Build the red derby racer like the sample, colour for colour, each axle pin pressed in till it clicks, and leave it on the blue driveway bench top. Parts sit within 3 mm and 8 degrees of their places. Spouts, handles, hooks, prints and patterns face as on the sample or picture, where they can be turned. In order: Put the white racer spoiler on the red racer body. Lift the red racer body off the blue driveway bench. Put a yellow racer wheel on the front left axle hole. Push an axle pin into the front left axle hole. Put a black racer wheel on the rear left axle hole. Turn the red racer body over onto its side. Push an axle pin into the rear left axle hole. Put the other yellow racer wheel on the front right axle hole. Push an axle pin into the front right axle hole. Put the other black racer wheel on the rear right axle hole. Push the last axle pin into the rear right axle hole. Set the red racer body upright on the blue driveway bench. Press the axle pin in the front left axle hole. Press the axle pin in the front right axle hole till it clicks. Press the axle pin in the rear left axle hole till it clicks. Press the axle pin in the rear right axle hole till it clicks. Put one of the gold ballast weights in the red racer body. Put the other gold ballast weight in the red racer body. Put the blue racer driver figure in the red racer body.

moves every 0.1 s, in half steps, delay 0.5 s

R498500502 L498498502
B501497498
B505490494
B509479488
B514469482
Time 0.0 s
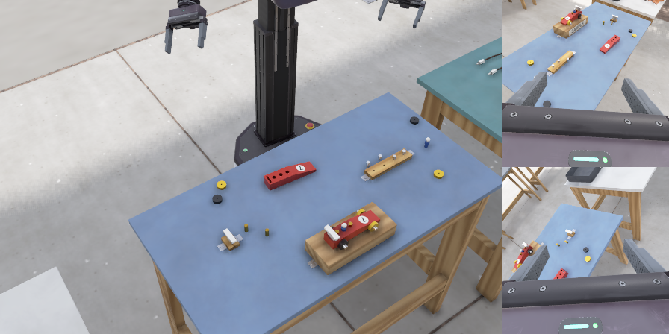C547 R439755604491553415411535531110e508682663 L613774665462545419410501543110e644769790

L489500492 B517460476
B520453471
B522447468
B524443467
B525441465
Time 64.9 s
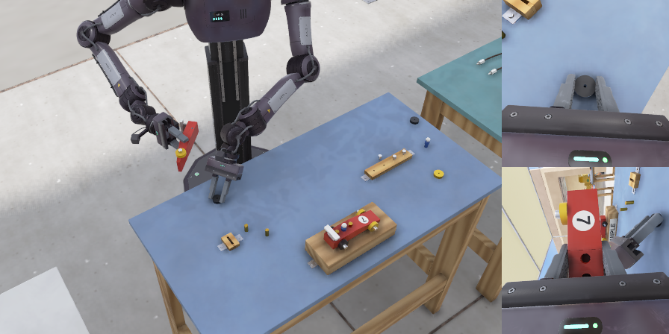C547 R439813559572500430500600501044e352781668 L460853538473576441409500542029e533799638

L507420507500496500500e501500498
R503498502 L510410507e495498497
R510500499500498500500 L513406509500496500500e489500498
R522502496500496500500 L518408509500494500500e484502499
R542504487499492502500 L523414513500494500500e477504502
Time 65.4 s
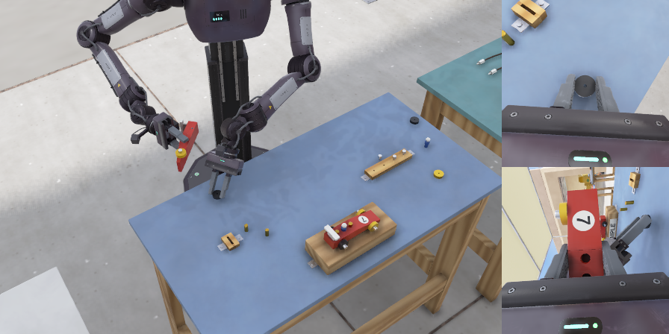C547 R439813559572500430500600501044e352781668 L460844538473575440409499541029e535799638

R559506480499488502500 L528418516500494500500e471504504
R576510474500486500500 L534424518500494500500e466508508
R588512470500484500500 L543434522501494498500
R593512469500482500500 L551450527501492498500
R593512469500482500500 L558468532500492500500
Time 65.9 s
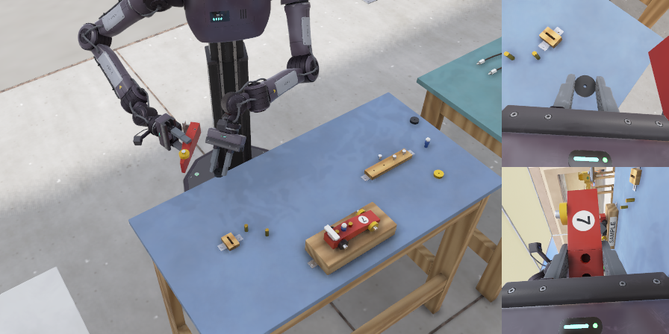C547 R444814557574500433500600500044e354785665 L464819540476575439407500537029e532800639

R593512469500482500500 L563486535500492500500
R593512469499482502500 L563498535500492500500
R592512470499482502500 L563508532500492500500
R588512470500482500500 L561514531500492500500
R578510473500486500500 L555524530500494500500
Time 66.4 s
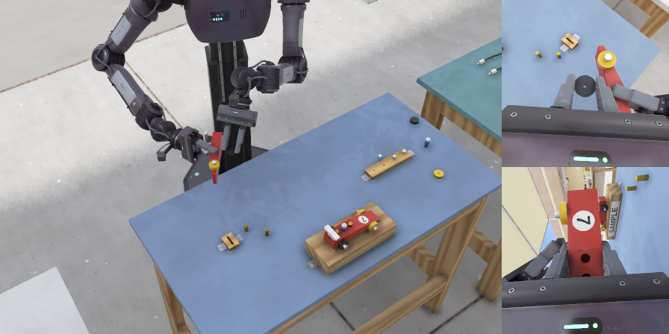C547 R468818548584500446500600500044e368797648 L477803546480575437405500530029e523804645

R565508479502488501500 L545532526500494500500
R545506487501492503500 L529530517
R526502493499494502500 L513522509
R511500498 L504510505
L499502504
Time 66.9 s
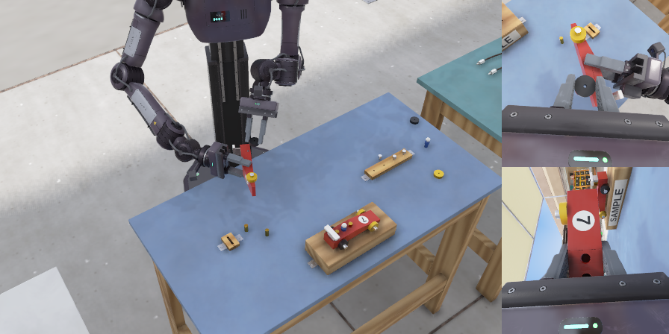C547 R492821538592499460501600499044e387800629 L494806554485575436403500523029e523810656

hold
hold
hold
hold
B501502504
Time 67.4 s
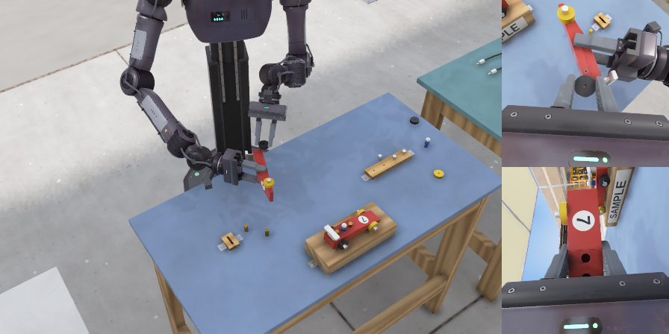C547 R499823536594500465499600500044e393798623 L498811557486575436402500522029e530811660

B504509517
B508519534
R510498502500500500500 B512529550
B514534559
B514535562
B513533558
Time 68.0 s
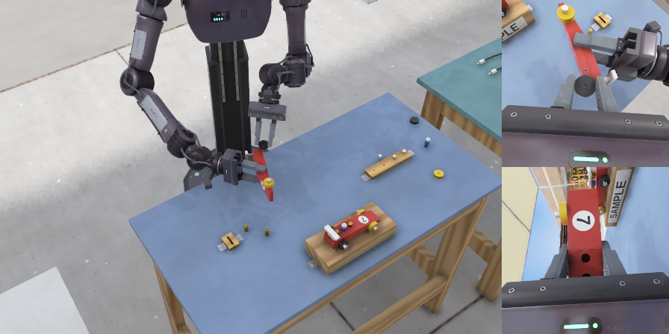C547 R501822536594500466500600500044e396798621 L499811557487575436402500521029e533811661

B511527548
B507519533
B503509517
hold
hold
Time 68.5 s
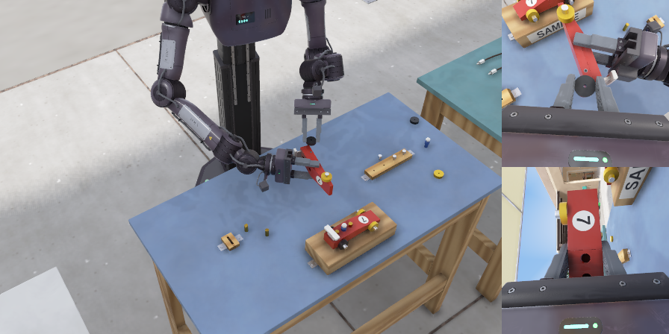C547 R552823543599500486500600500044e432798604 L546812563499575434400499500029e556811673

hold
hold
hold
hold
R500498503
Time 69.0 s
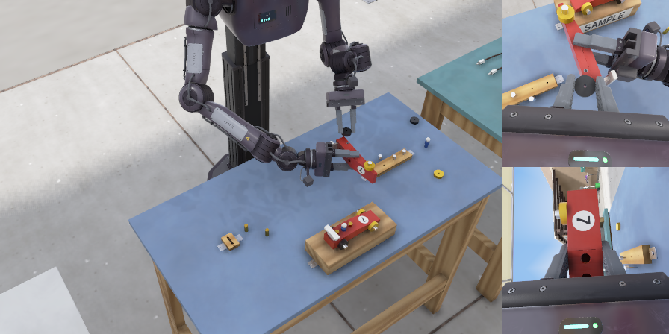C547 R570822550600500494500600500044e443798601 L563811569505575434400500492029e563811677

hold
hold
L499500493
L502502480
L503506469
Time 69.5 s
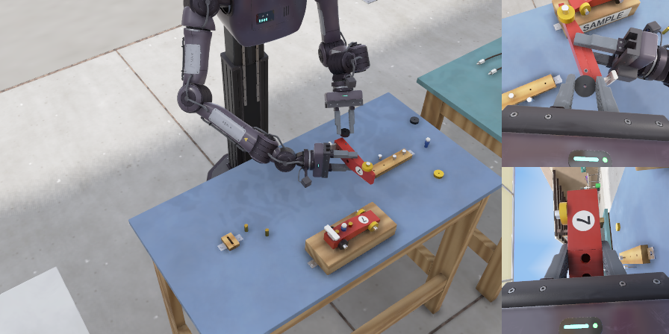C547 R570822550600500494500600500044e443798601 L563811569505575434400500492029e563811677

L504510466
L502514478
L501514494
L500508503
hold
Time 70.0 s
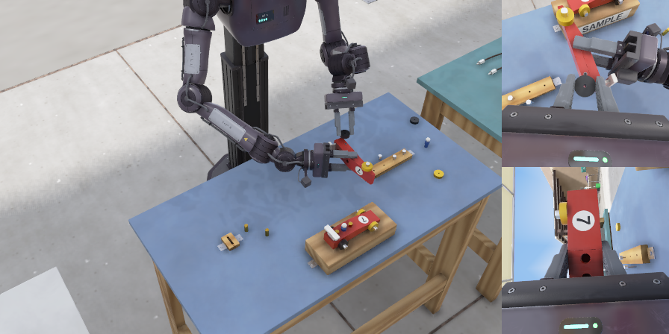C547 R570823549600500494500600500044e443798601 L563812565506575435400500492029e567810675

hold
hold
L498500501500500500512
hold
hold
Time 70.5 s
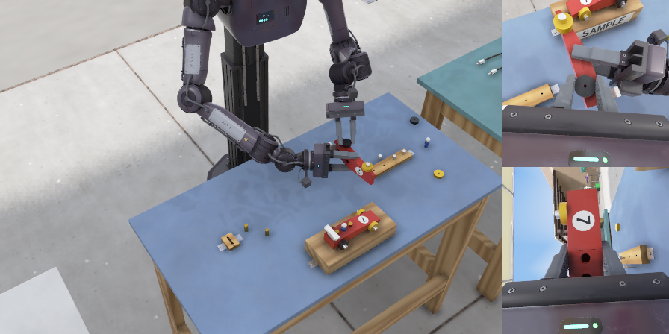C547 R570823549600500494500600499044e443798601 L563815561505575434400500492029e572808674

hold
hold
hold
L500496503
L500488503
L503476503
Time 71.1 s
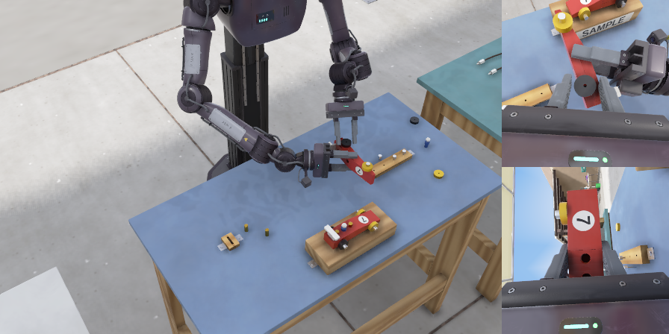C547 R570823549600500495500600499044e443798601 L563815561505575434400500492041e572808674

L511456507
L519446511
L513464510e452492462
Le500488472
L503496503e535482480
Le558476476
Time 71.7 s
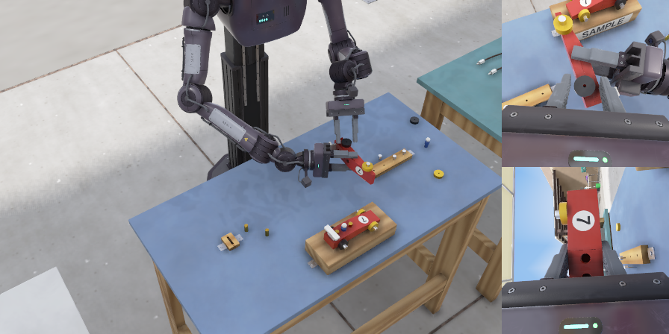C547 R570822549600500494500600500044e443798601 L564812561505575434400500492041e566809671

Le560476482
Le565476491
L497498503e591464491
Le587460494
Le580458500
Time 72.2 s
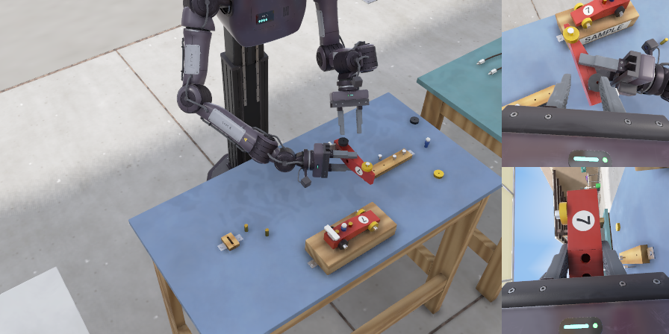C547 R570822549600500494500600500044e443798601 L566805562506575434400500492041e565806664

Le601442498
Le584442499
Le588430498
Le572432496
Le556436496
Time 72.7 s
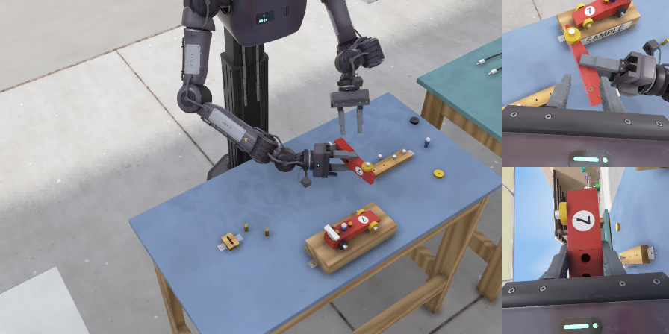C547 R570823549600500494500600500044e443798601 L566806562505575434400500492041e584799663

L509500508502500499495e574418502
L550504527503500500500e560444534
L577512541504500502500e547478562
L588524545
L581542540503498500500
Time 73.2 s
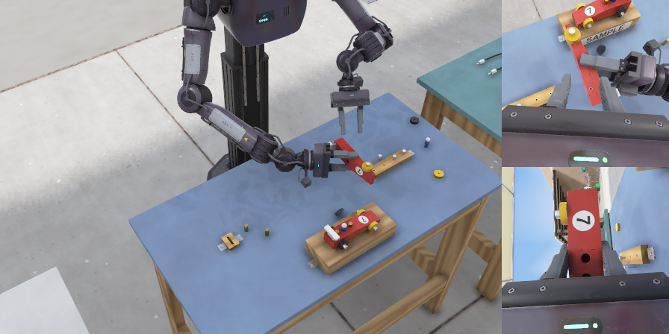C547 R570823549600500494500600500044e443798601 L566806562505575435400500492041e602784663

L569560535503498500495
L555576527503500500500
L539586520503500500495
L528588516
L516582513
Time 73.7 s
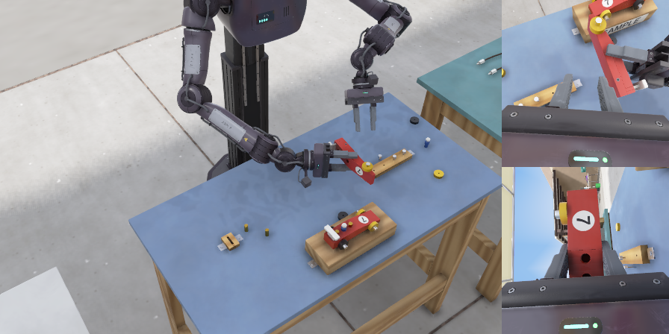C547 R570822550600500494500600500044e443798601 L583810570506577437400500491036e615776680

L509566508502498499500
L503544503
L500526503
hold
hold
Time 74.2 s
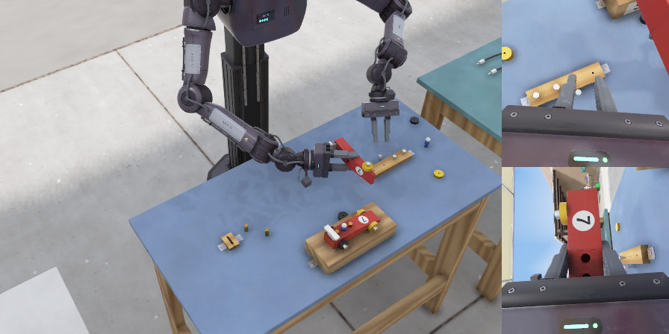C547 R570823549600500494500600500044e443798601 L595833576505579439400499490026e616779692

hold
L498498501
L497502500
L497510500
L497516500499502498500
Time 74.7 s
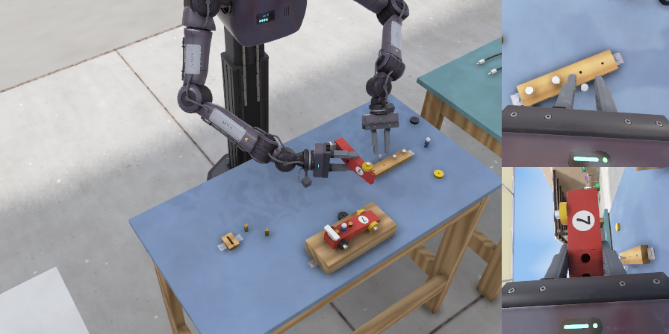C547 R570823549600500494500600500044e443798601 L596842577506579439401500490026e615780693

L498520501
L497518503
L497508503
hold
hold
L498498501500500500474
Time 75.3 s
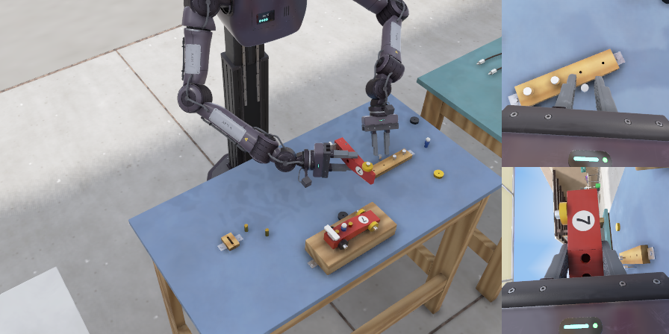C547 R570823550600500494500600500044e443798601 L596845576506579439400500490026e614781693

hold
hold
hold
hold
hold
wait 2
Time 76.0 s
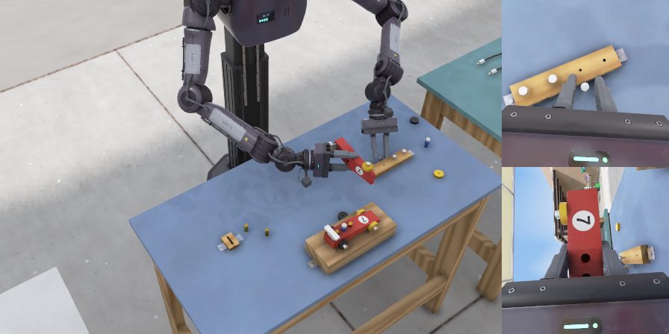C547 R570823550600500494500600500044e443798601 L596847577506579439400500490022e614782693

L498488501
L498476501
L500460503
L497450503
L483440498500504500500
L468432492500508500500
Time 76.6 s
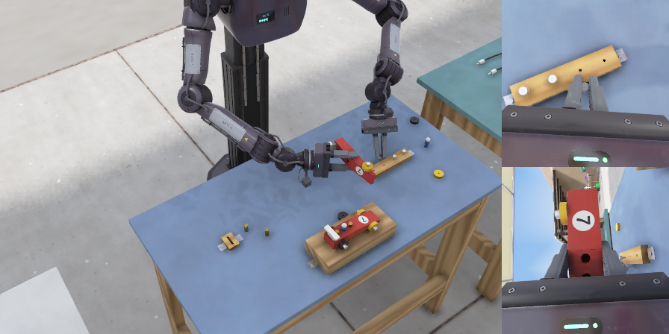C547 R570823550600500494500600500044e443798601 L596846576506579439400500491010e614781693

L453428486500512500500
L441424484500516500500
L432422483500518500500
L431424481500518500500
L431424481500520500500
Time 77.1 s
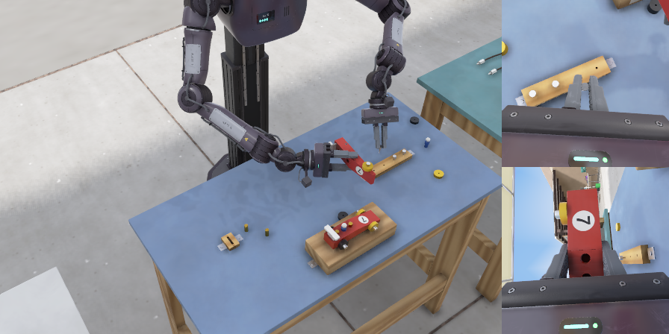C547 R570823550600500494500600500044e443798601 L593832576504579438400500493010e616778691

L431428481502520499500
L435442483503516500500e491468435
L446462487501514502500e499460454
L468488492e504474479
L487510500500504500500e503488495
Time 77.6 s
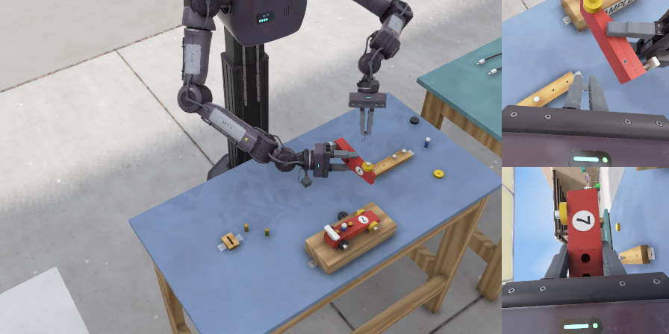C547 R570823549600500494500600500044e443798601 L575811570494578438401500511010e614775677

L497512503
hold
hold
hold
L505490503498498501500
